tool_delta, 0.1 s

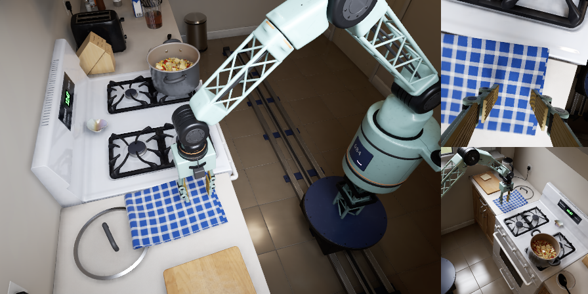R -78 895 552, 0 100 0, 94 0 34, 70. Camera 1867, 0 76 65, 100 0 0

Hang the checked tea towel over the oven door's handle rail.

R497500523500500500500
